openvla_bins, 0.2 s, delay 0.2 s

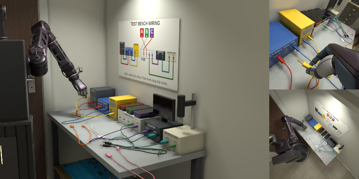R -304 43 1877, 12 86 49, 68 29 -68, 2, tips 15 27 105, 15 45 106, 6 38 53, -8 36 47, -18 35 42. Base. Camera 523, 0 -98 -19

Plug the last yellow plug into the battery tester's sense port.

143 153 137 129 141 131 0 128 128 128 128 128 128 128 128 128 128 128 128 128 128 128 128 128 128
